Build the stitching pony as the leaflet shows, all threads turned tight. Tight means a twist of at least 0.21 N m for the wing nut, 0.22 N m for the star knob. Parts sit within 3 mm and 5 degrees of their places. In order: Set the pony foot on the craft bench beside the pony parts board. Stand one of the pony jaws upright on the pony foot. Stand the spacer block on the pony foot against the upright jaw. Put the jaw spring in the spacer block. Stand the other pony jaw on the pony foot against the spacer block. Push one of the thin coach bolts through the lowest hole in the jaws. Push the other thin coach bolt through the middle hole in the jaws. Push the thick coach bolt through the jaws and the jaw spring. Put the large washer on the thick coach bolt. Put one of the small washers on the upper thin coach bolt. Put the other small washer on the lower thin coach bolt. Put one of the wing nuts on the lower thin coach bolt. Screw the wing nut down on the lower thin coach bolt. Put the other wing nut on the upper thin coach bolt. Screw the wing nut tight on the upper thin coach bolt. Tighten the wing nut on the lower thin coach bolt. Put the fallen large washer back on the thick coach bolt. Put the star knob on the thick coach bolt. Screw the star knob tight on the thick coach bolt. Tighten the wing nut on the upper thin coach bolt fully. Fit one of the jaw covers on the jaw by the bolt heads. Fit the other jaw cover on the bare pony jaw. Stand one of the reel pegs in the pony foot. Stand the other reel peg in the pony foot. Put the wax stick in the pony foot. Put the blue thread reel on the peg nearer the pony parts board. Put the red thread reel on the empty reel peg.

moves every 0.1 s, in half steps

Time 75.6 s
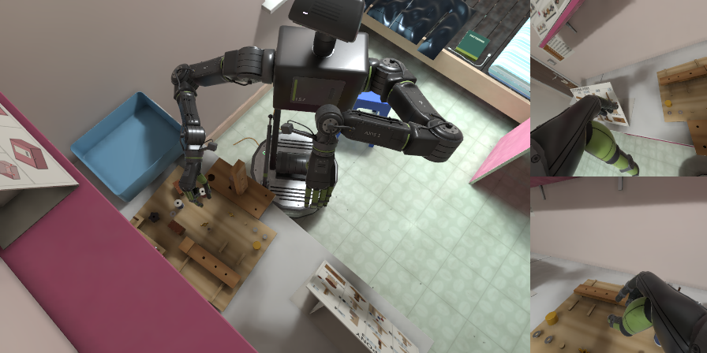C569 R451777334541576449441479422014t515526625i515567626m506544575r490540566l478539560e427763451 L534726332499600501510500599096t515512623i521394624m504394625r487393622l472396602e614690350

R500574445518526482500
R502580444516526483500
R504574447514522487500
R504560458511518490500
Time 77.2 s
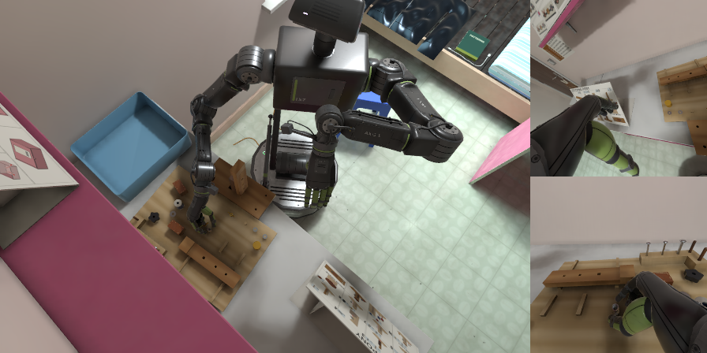C569 R451808318541577451422501437014t515526625i515567626m506544575r490540566l478539560e442782433 L534726332499600501510499599096t515512623i521394624m504394625r487393622l472396602e614690350

R501508502
hold
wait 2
Rt500507500i500495500
hold
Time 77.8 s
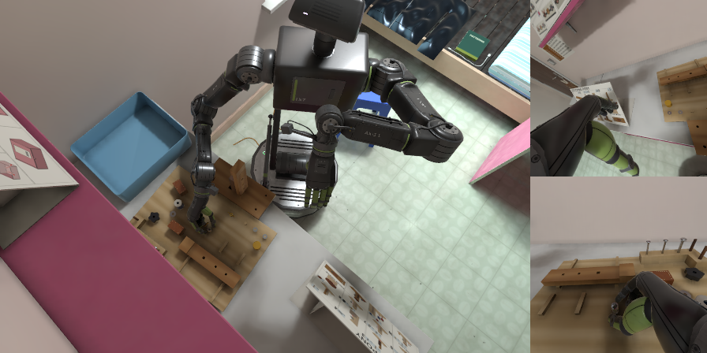C569 R450809318541577451422501437010t515529625i515565626m506544575r490540566l478539560e442782433 L534726332499600501510499599096t515512623i521394624m504394625r487393622l472396602e614690350

Ri500494500
R503498501t500503499i500496499
Rt501507498i501492498m500500498r500500498l500500498
Rt500503499i500497499m500500499r500500499l501500500
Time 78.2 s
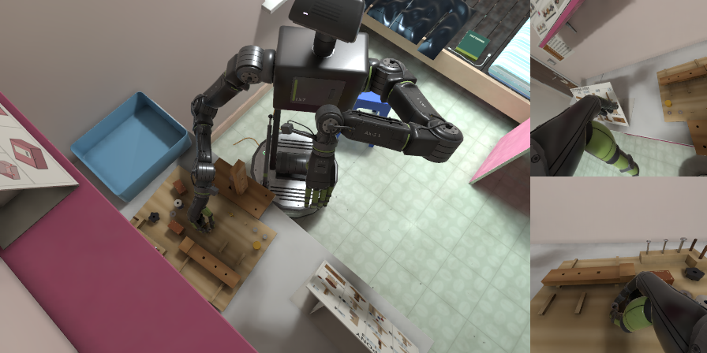C569 R451809318541577451422501437003t515534624i516559625m506544574r490540565l478539559e443782433 L534726332499600501510499599096t515512623i521394624m504394625r487393622l472396602e614690350

Rt501506498i501494498m500500498r500500498l501500499
Rt501508498i501493498m500500497r500500497l501500497
R501490502l501500497
R501480502i501493498m500500497r500500497
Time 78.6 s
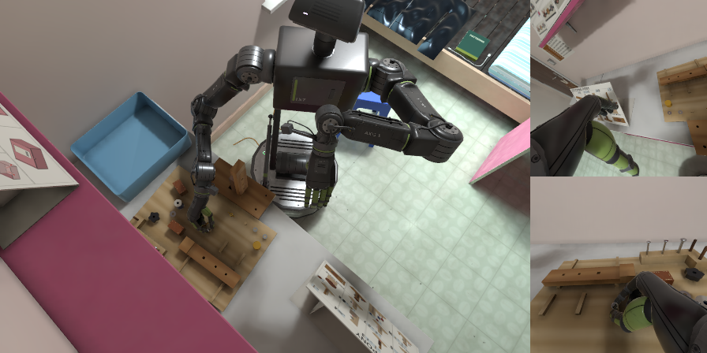C569 R450808318541577451422501437002t515535624i516559625m506544571r490540562l479539556e442782433 L534726332499600501510499599096t515512623i521394624m504394625r487393622l472396602e614690350

R501464502m500500497r500500497l500500498
R503448501m500500497l500500498e480482492
R499432507497494504500
R495416518491484509500m500500497r500501497l500501498
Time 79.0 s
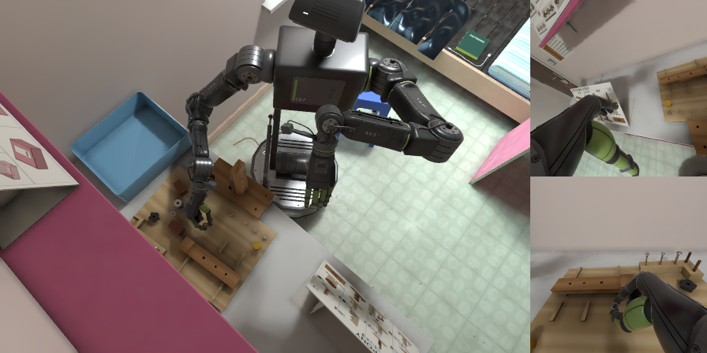C569 R450796319541577451424498435002t515535624i516559625m507544568r490540560l479539554e438778432 L534726332499600501510499599096t515512623i521394624m504394625r487393622l472396602e614689350

R491412528486478513500
R489414534484474514500
R491420533483472515500t500506498m500500497r500501499l500501499
R496424529483470515500
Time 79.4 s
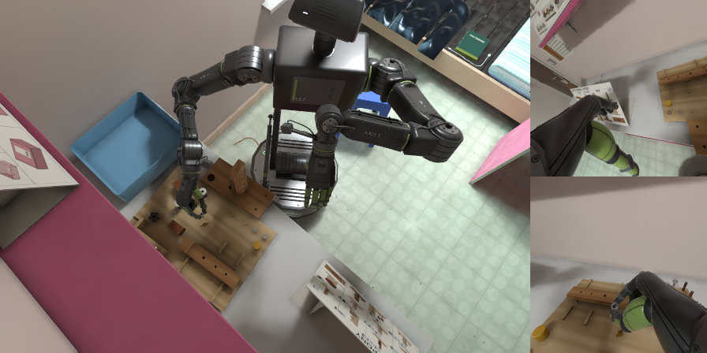C569 R448778325542575450439482422002t515535624i516559625m507544564r490541557l478541552e428766441 L534726333499600501510499599096t515512623i521394624m504394625r487393622l472396602e614689350

R499430525483472515500m500501498r500501499l500501499
R502436523483472515500t501507498r499501499
R504440522483472515500
R506444522483472515500r500501499
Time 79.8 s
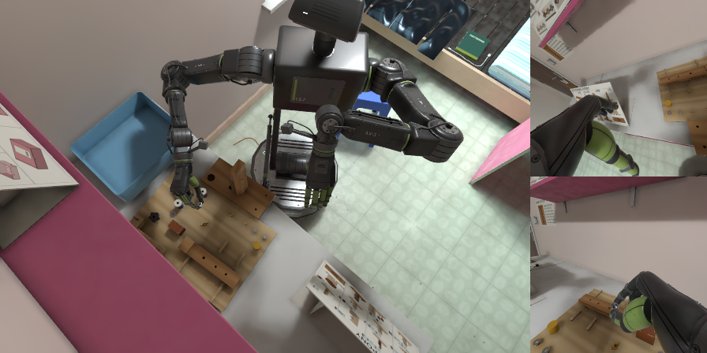C569 R448765330545574449460466415003t515535624i516559625m507545563r490542557l478541552e421752448 L534726332499600501510499599096t515512623i521394624m504394625r487393622l472396602e614690350

R509448520483472515500r500501499l500500499
R513452518484472517500
R513456518482472517500
R514460516482472517500
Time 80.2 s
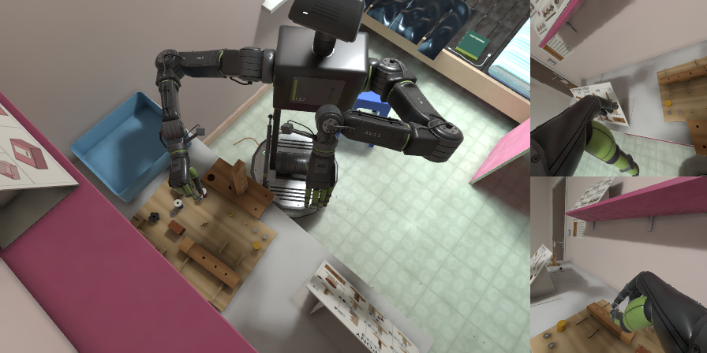C569 R450755334546573449483451414003t515535624i516559625m507545563r490543556l478541551e418743452 L534726332499600501510499599096t515512623i521394624m504394625r487393622l472396602e614690350

R514464516484472517500
R515466517484472517500
R517468516482472517500e507524497
R517472518482472517500e508528494
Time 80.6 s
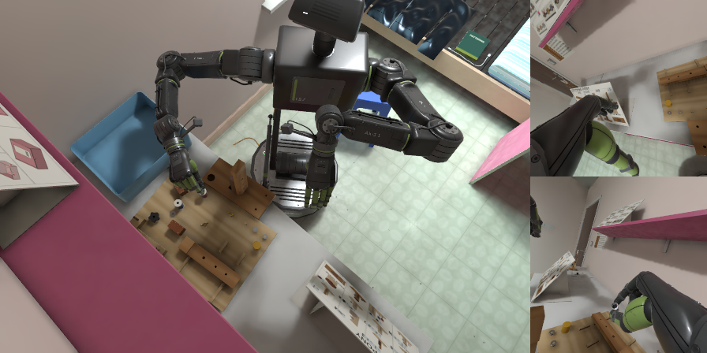C569 R453748337547572449507440420003t515535624i516559625m507545563r490543556l478541551e419745452 L534726332499600501510499599096t515512623i521394624m504394625r487393622l472396602e614690350

R517476518482474517500
R517478518482474517500
R518480518482472518500
R516482519482472518500
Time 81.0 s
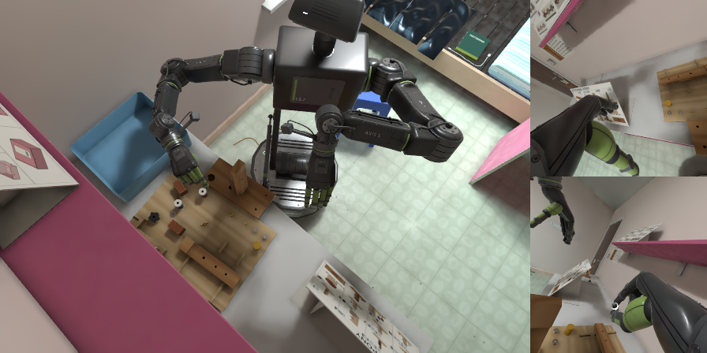C569 R456744340548572449530432433003t515535624i516559625m507545563r490543556l478541551e420751450 L534726332499600501510499599096t515512623i521394624m504394625r487393622l472396602e614690350

R514484520480474518500
R514486520480474518500
R515488522482474518500
R515490522482474518500
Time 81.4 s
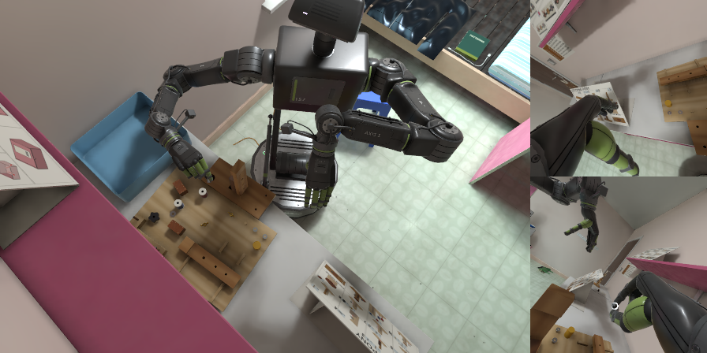C569 R459742344548571448551429451003t515535624i516559625m507545563r490543556l478541551e422756447 L534726332499600501510499599096t515512623i521394624m504394625r487393622l472396602e614690350

R513492523482474518500
R511494523482474518500e501504488
R509496524482474517500e500502491
R509498524481474516500
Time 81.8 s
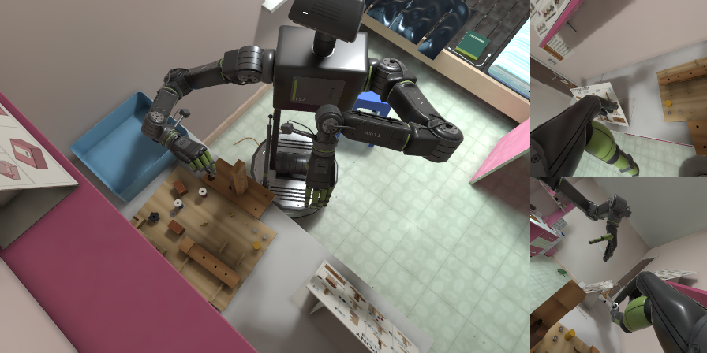C569 R460741349549569447568432473003t515535624i516559625m507545563r490543556l478541551e422757444 L534726332499600501510499599096t515512623i521394624m504394625r487393622l472396602e614689350

R509498524481474516500
R509500524482474517500
R508502525482474517500
R506504526479474517500
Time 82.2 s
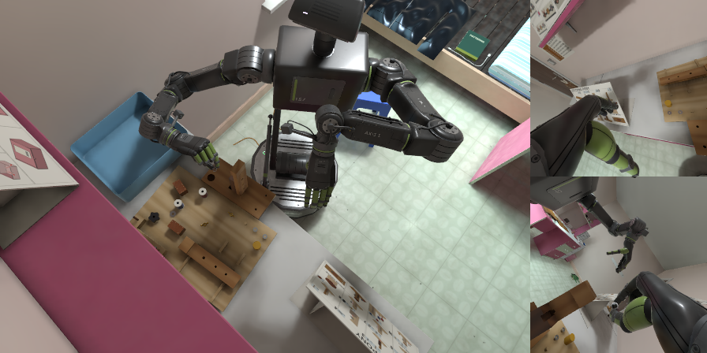C569 R462741354551568447579438497003t515535624i516559625m507545563r490543556l478541551e423759441 L534726332499600501510499599096t515512623i521394624m504394625r487393622l472396602e614690350

R506504526479474517500
R508506525481474516500
R507510523481474516500e497496493
R506512522481474516500
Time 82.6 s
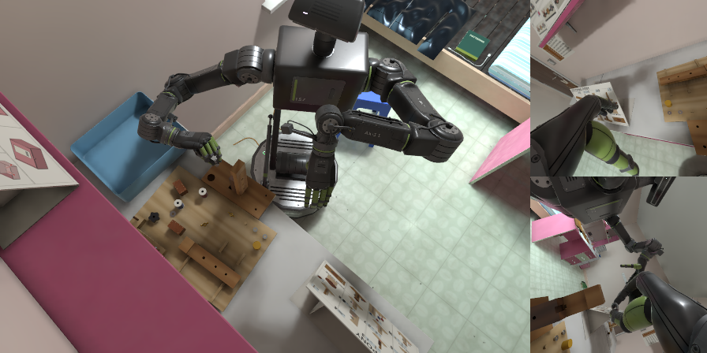C569 R463743359553566447584449521003t515535624i516559625m507545563r490543556l478541551e423759439 L534726332499600501510499599096t515512623i521394624m504394625r487393622l472396602e614690350

R506514522481474516500
R507516519481474516500
R508522516483474515500
R510524515481472516500
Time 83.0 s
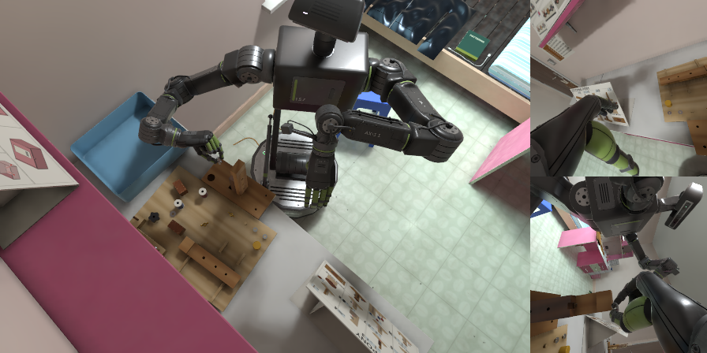C569 R464748363556564448582464544003t515535624i516559625m507545563r490543556l478541551e423760437 L534726332499600501510499599096t515512623i521394624m504394625r487393622l472396602e614690350

R510528513481472516500
R511532510483472515500
R514538507483472515500
R519542502481472516500e498496490
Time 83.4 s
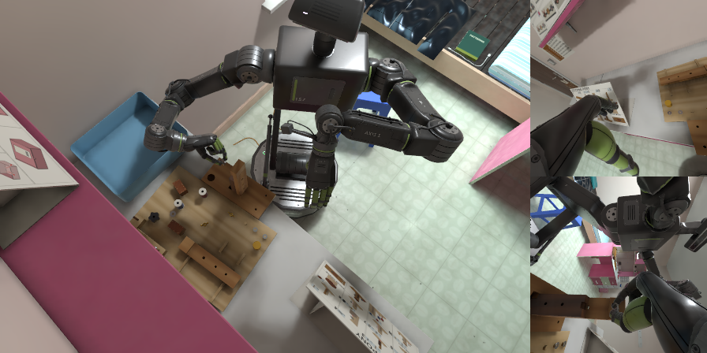C569 R467756364560564452573480565003t515535624i516559625m507545563r490543556l478541551e424761434 L534726332499600501510499599096t515512623i521394624m504394625r487393622l472396602e614690350

R521548497481472516500e488482494
R523552493483472515500e489482490
R523552492484476514500e491484486
R518542491487480510500e494488487
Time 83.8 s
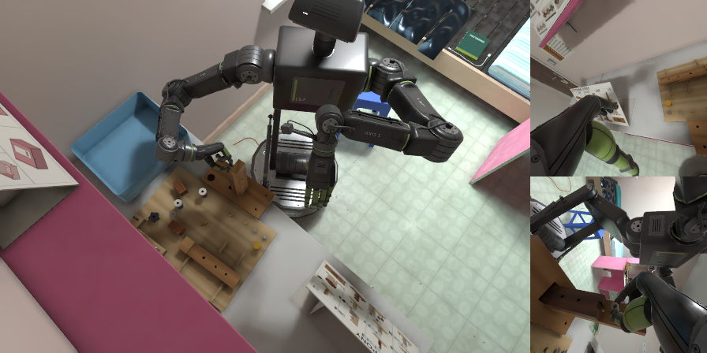C569 R471768363563564456560496580003t515535624i516559625m507545563r490543556l478541551e422758432 L534726332499600501510499599096t515512623i521394624m504394625r487393622l472396602e614690350

R514526496492488506500
hold
R504500503
hold
hold
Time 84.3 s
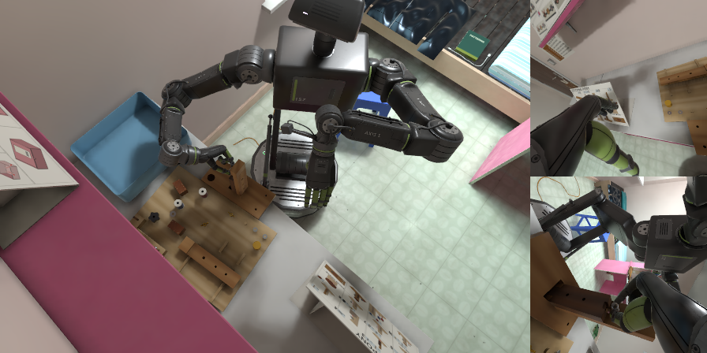C569 R472770362563564456558499582003t515535624i516559625m507545563r490543556l478541551e422758431 L534726332499600501510499599096t515512623i521394624m504394625r487393622l472396602e614690350

R510506498501498502500
R516514492
R514514493
R508510498
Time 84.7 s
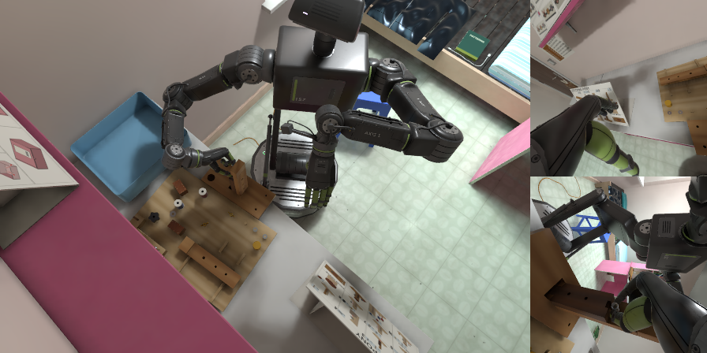C569 R474773361563565457557499582003t515535624i516559625m507545563r490543556l478541551e423759429 L534726332499600501510499599096t515512623i521394624m504394625r487393622l472396602e614690350

hold
hold
R501500502t502506498i501494498
Rt501503499i500497499m500500501r500500501l501500501
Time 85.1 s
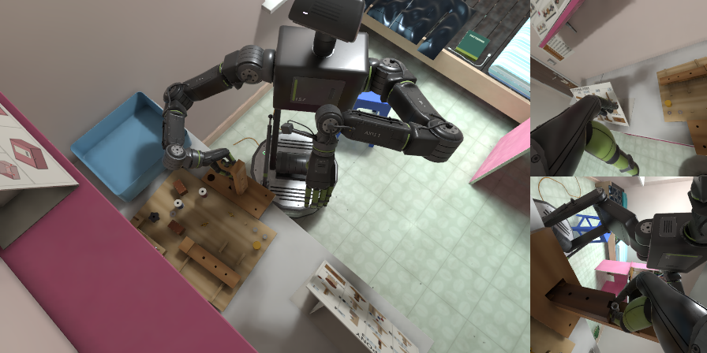C569 R474773361563565457557499582003t515535624i516559625m507545563r490543556l478541551e423759429 L534726332499600501510499599096t515512623i521394624m504394625r487393622l472396602e614690350

R503500501m500499502r500499503l501499502
Rt501503500m500500502r500499502
Rt500501500i500499500m500500499r500500499l500500499
Rt500499500i500501500
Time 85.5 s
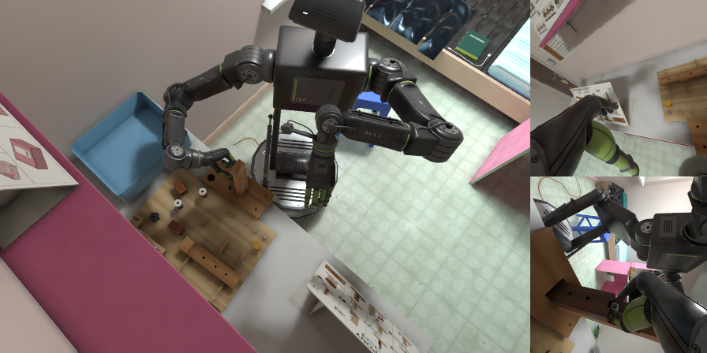C569 R474773361563565457557499582003t515534624i516559625m507545565r490542558l478541552e423760429 L534726332499600501510499599096t515512623i521394624m504394625r487393622l472396602e614690350

Rt500497500i499503500
Rt501495500i500505500
hold
Rt501497500
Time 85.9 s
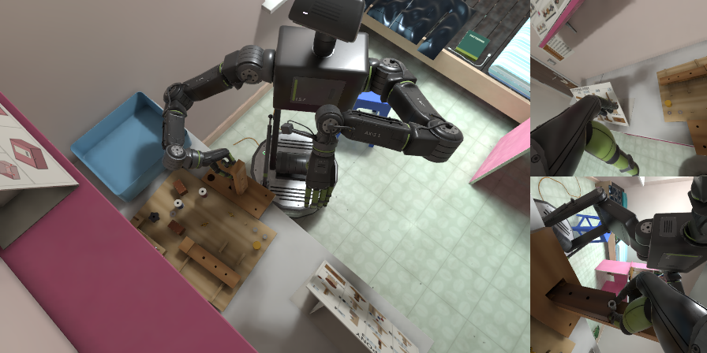C569 R474773361563565457557499582008t514530624i516562625m507545563r490542556l478541551e423760429 L534726332499600501510499599096t515512623i521394624m504394625r487393622l472396602e614690350

Rt501498500i500503500
Rt501498500
hold
R500496504i499502501
R488478512
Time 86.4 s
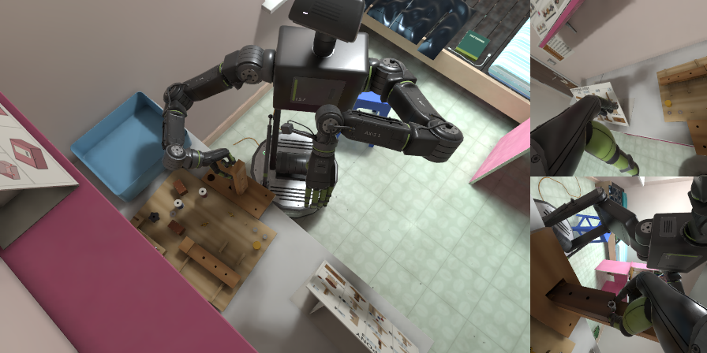C569 R474773361563565457557499582012t515528624i515565625m507545563r490542556l478541551e423759429 L534726332499600501510499599096t515512623i521394624m504394625r487393622l472396602e614690350

R474460521m500500501
R469454523m500498503r500499502l500499503
R473458522m500499507r500498506
R486472513m500500505r500499505l501498506
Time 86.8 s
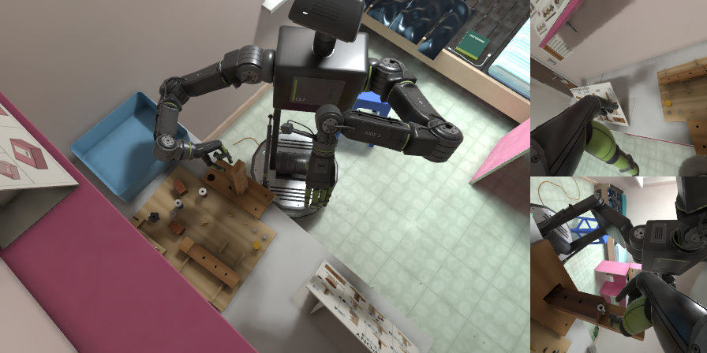C569 R468765365563565457557499582012t515528624i515566626m507543566r490541558l478540553e420754433 L534726332499600501510499599096t515512623i521394624m504394625r487393622l472396602e614690350

Rm500500503r500499503l501500504
R503496501m499500502r500500502l501500502
Rr500500502l500500502
Rm500500505r500500502
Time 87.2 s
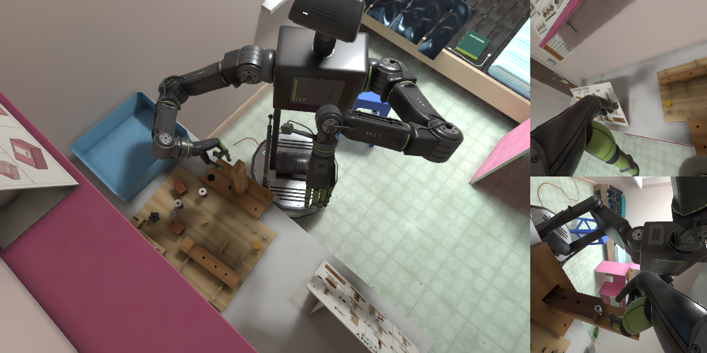C569 R468764366563565457557499582012t515528624i515566626m506543570r490541563l478540557e420754433 L534726332499600501510499599096t515512623i521394624m504394625r487393622l472396602e614690350

Rt500495501i501506501m500500507r500500502
Rt499484503i501517502m499505525r500500502l501500501
Rt500470501i503528501m497527544r500500502
Rt500468499i506531498m497555546r500500502l501500501
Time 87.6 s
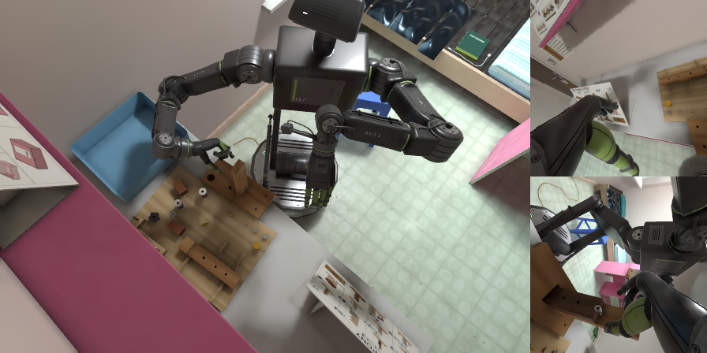C569 R467764366563565457557499582051t515507626i517589628m504555608r490540565l479539559e420754433 L534726332499600501510499599096t515512623i521394624m504394625r487393622l472396602e614690350

Rt501475496i508522497m501552528l500500501
Ri506512497m503538508
Rm503517500
hold
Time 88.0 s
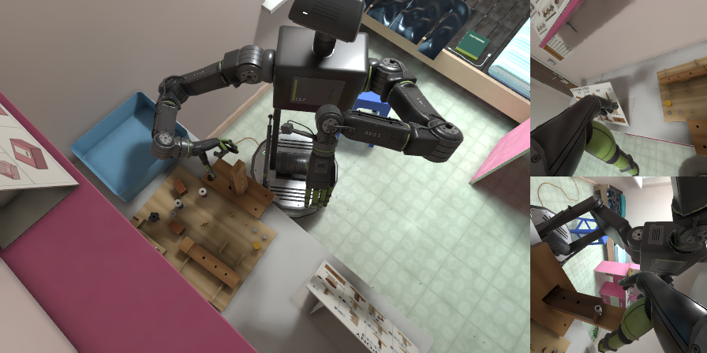C569 R467764366563565457557499582096t515488623i524604625m506604625r490540566l479539560e420754433 L534726332499600501510499599096t515512623i521394624m504394625r487393622l472396602e614690350

hold
hold
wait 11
R494500501504508498500t500518502i500488501m500488500
R486504498508516494500e499498516
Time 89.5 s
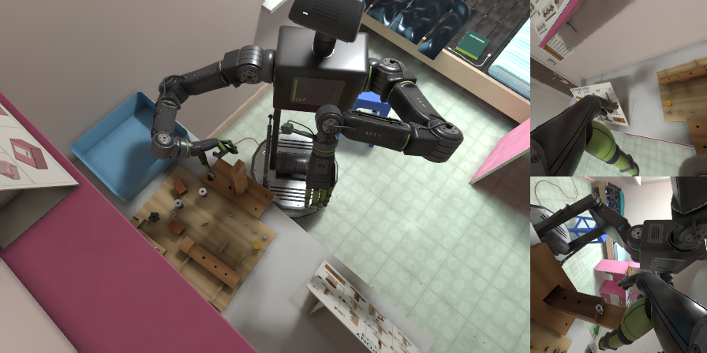C569 R466764365562565456560497580088t515496624i523598626m507600625r490540566l479539560e420754433 L534726332499600501510499599096t515512623i521394624m504394625r487393622l472396602e614690350

R482506495514524491500t500516501i500489500m500488500
R479504492517528490500t500505500i500492499m500490500
R480506490517528490500t499503500i500497500m500495500
R481508487517530490500i500496500m500495500
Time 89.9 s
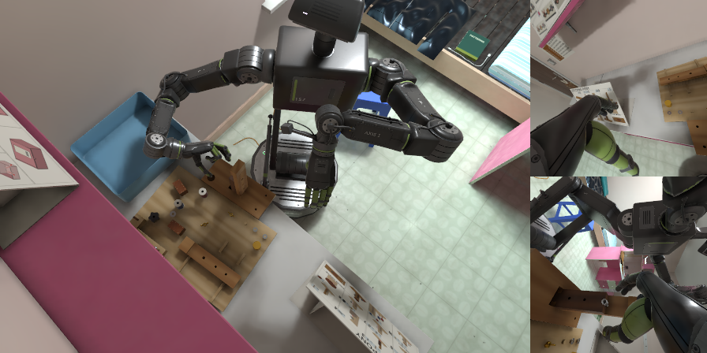C569 R461766363558566452574482565067t515507625i523589626m506589625r490540566l479539560e420755438 L534726332499600501510499599096t515512623i521394624m504394625r487393622l472396602e614690350

R482508484517530490500t500505500i500499500m499500500
R481506483517530490500t501509500i500497500m500498500r500500497l500500498
R482508480516528488500t500501500i501500500r500499500l500499500e502502510
R483508479516528488500t500497500i500499500r500500501
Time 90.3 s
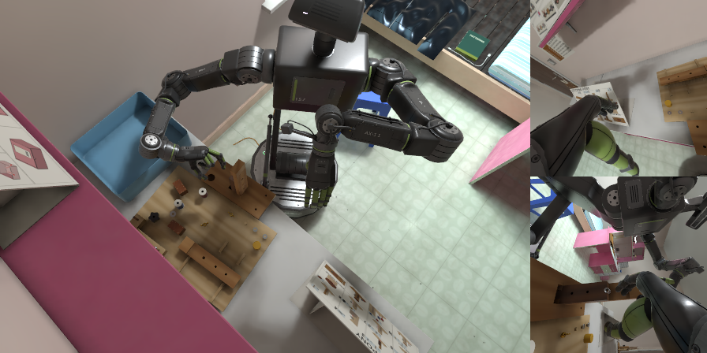C569 R456768358553568449584468544060t515512625i524586626m506587625r490540565l478539559e421756440 L534726332499600501510499599096t515512623i521394624m504394625r487393622l472396602e614690350

R485508478517528490500l500500501
R484510476517530490500
R484510475517530490500
R485510474517528490500
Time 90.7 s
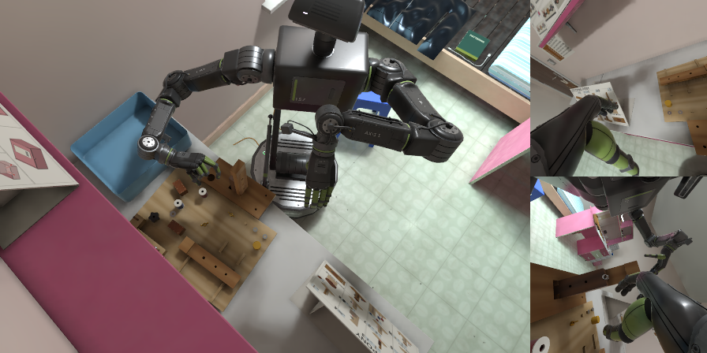C569 R452771353547571447588457520064t515508625i523586625m506587625r490540566l478539560e422757441 L534726332499600501510499599096t515512623i521394624m504394625r487393622l472396602e614690350

R487510473517528490500
R486510471517530490500e499498503
R486510471519530489500
R487512473516528488500
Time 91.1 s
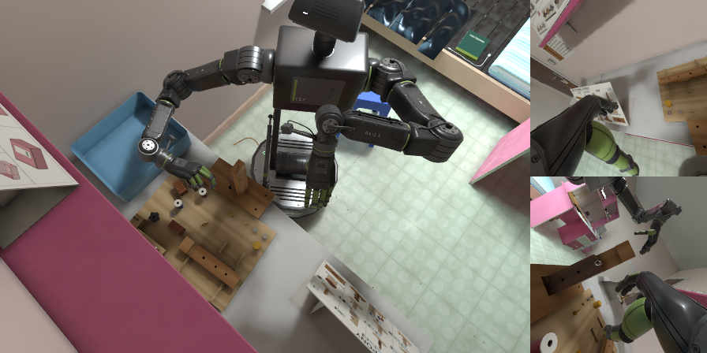C569 R449774346542575448585448494064t515508625i523586625m506587625r490540566l478539560e422757441 L534726332499600501510499599096t515512623i521394624m504394625r487393622l472396602e614690350

R486512471516528488500
R487512468517528490500
R487512468517530490500
R488512470516530488500
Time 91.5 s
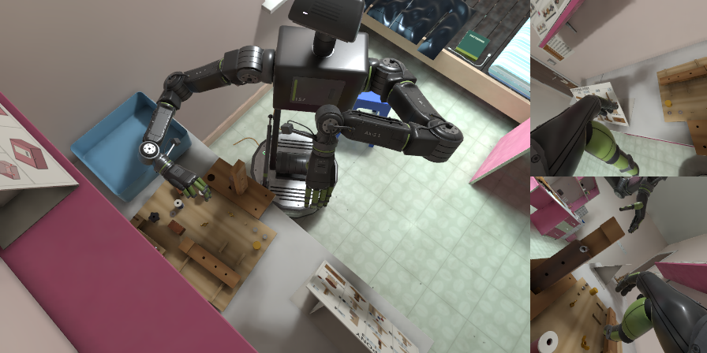C569 R445778339537578449576443469064t515508625i523586625m506587625r490540566l478539560e422758440 L534726332499600501510499599096t515512623i521394624m504394625r487393622l472396602e614690350

R488512470516528488500e496494497
R488512470517528490500
R487514468517530490500
R490514469516530488500
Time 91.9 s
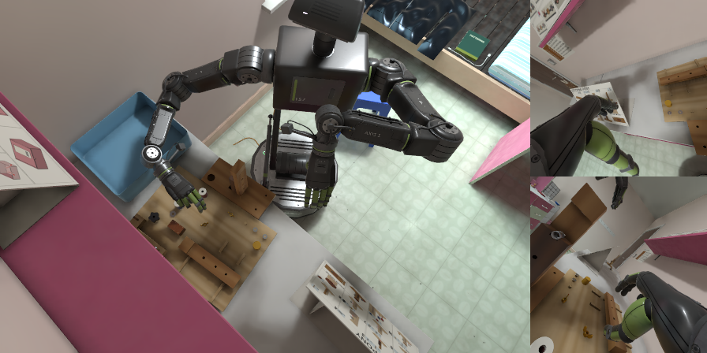C569 R442782332534581452562443446064t515508625i523586625m506587625r490540566l478539560e422757439 L534726332499600501510499599096t515512623i521394624m504394625r487393622l472396602e614690350

R490512469516528488500
R488512470516528488500
R488512470516530488500
R491512471517530490500
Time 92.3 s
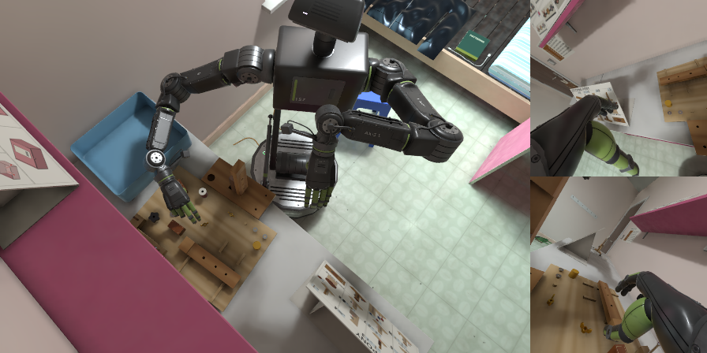C569 R439785326532584456543446427064t515508625i523586625m506587625r490540566l478539560e421755437 L534726332499600501510499599096t515512623i521394624m504394625r487393622l472396602e614690350

R491512471517528490500
R491512471516528488500
R491514471516530488500e488472479
R492512473517530490500e487468477
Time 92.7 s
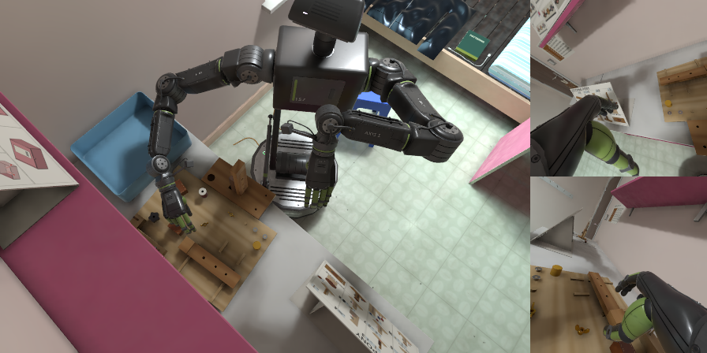C569 R436789319530587461521454414064t515508625i523586625m506587625r490540566l478539560e418751433 L534726332499600501510499599096t515512623i521394624m504394625r487393622l472396602e614689350

R491510476517530490500e489472476
R492512475516530488500e492478475
R493512477516530488500
R492510477516530488500
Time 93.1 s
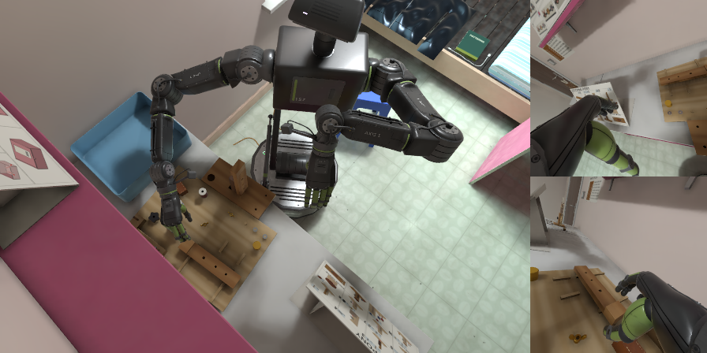C569 R434792314530589466497465406064t515508625i523586625m506587625r490540566l478539560e417745427 L534726332499600501510499599096t515512623i521394624m504394625r487393622l472396602e614689350

R492510477516530488500
R494510478516528488500
R494508478517530490500
R495508480517530490500
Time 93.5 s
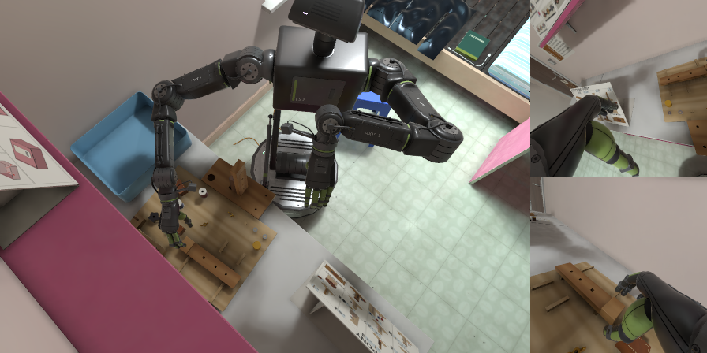C569 R432795309531590471474478406064t515508625i523586625m506587625r490540566l478539560e418746422 L534726332499600501510499599096t515512623i521394624m504394625r487393622l472396602e614689350

R496508482516530488500
R494508483516530488500
R494506483517530490500
R498506486517530490500
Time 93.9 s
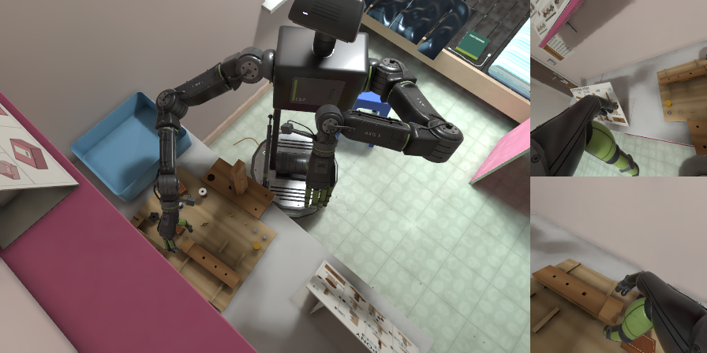C569 R431798305533591475453493412064t515508625i523586625m506587625r490540566l478539560e421751416 L534726332499600501510499599096t515512623i521394624m504394625r487393622l472396602e614689350

R499504489514524491500
R501502493510518493500
R501500497
hold
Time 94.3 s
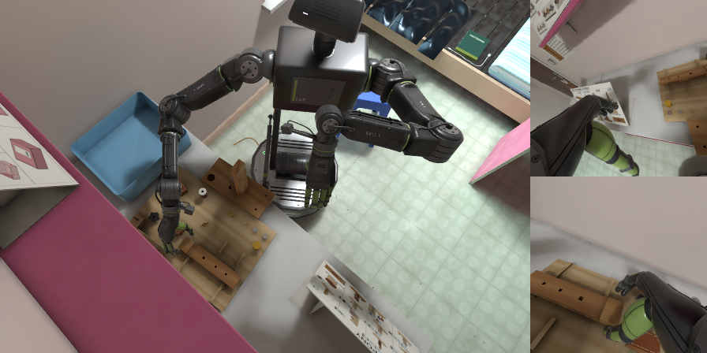C569 R430799304535591477443501418064t515508625i523586625m506587625r490540566l478539560e423753412 L534726332499600501510499599096t515512623i521394624m504394625r487393622l472396602e614689350

hold
hold
R500512500
R498528501
R501530502
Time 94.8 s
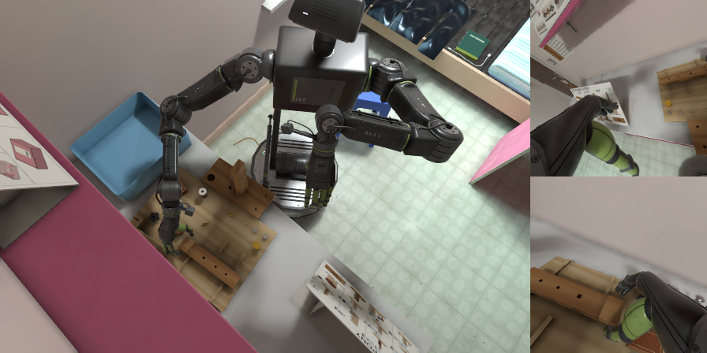C569 R430803304535591477443501418064t515508625i523586625m506587625r490540566l478539560e423754411 L534726332499600501510499599096t515512623i521394624m504394625r487393622l472396602e614689350

R501526502
R501520502
R501516502
R503508501
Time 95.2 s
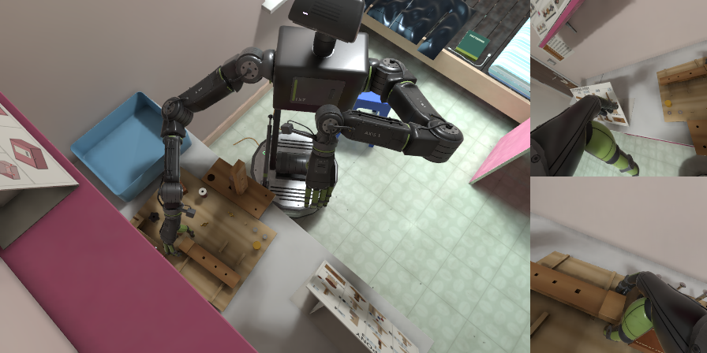C569 R430807304535591477444501417064t515508625i523586625m506587625r490540566l478539560e425756411 L534726332499600501510499599096t515512623i521394624m504394625r487393622l472396602e614689350

hold
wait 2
Rt500504500i500495500m500495500
hold
Rt500504500i500495500m500495500
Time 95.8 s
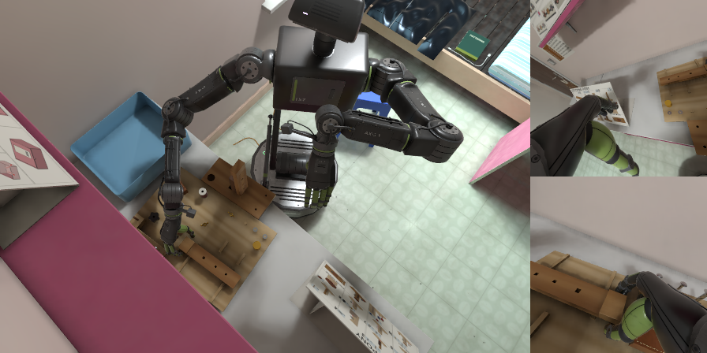C569 R430808303534591477444501417058t515510625i523582625m506583625r490540566l478539560e425756411 L534726332499600501510499599096t515512623i521394624m504394625r487393622l472396602e614689350

Rt500504500i500495500m500495500
Rt500504500i500495500m500495500
Ri500495500m500495500
Rt500504500i500495500m500495500
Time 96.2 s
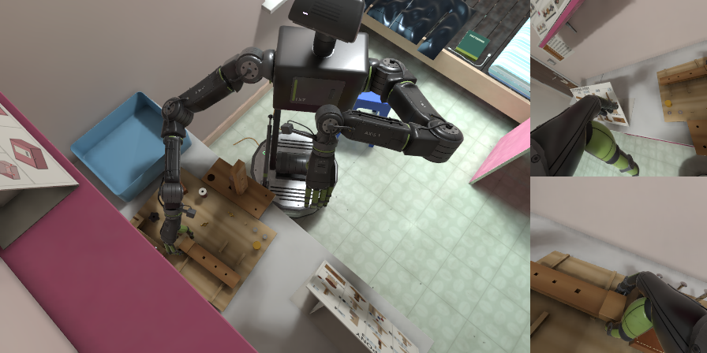C569 R430808303534591477443501417049t515514625i523577626m506578626r490540566l478539560e425756411 L534726332499600501510499599096t515512623i521394624m504394625r487393622l472396602e614689350

Rt500499500i501500500m500495500
Rt501514498i500494499m500494498r500500498l501500499
Rt502529493i499487497m499488496r500500497l501500497
Rt503541487i498480495m499483493
Rm499482494r500500497l501500497
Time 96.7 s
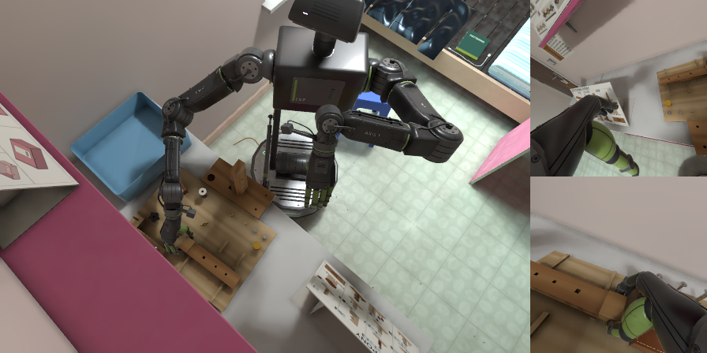C569 R430808303534591477444501417044t515516624i524575625m506575625r490540564l479539557e425756411 L534726332499600501510499599096t515512623i521394624m504394625r487393622l472396602e614689350

R503492501501500502500t504540487i498478495m500480493r500500497l501500497
R503484501503500505500
R504474500504500509500r500500497l500500498
R508466498508500512500r500500497l500500498
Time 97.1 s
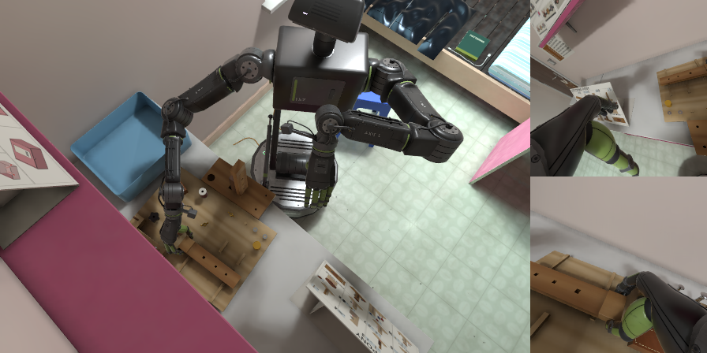C569 R430805303531593479443500417044t515517624i524575625m507575625r490540561l479539554e425755410 L534726332499600501510499599096t515512623i521394624m504394625r487393622l472396602e614689350

R512456497510500517500
R516446492515500522500r500501497l500501498
R518440487516498525500
R519438480517496527500
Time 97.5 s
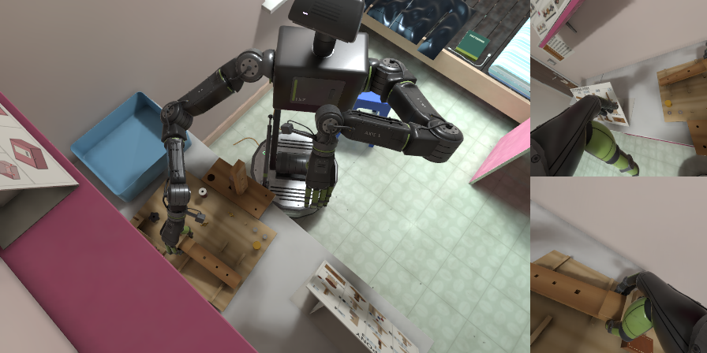C569 R432795302517598489444500417044t515517624i524575625m507575625r491541557l479540552e426752403 L534726332499600501510499599096t515512623i521394624m504394625r487393622l472396602e614689350

R520438473515490528500
R518440463515484526500r499501499l500501499
R518442458515482526500
R518442458516482528500
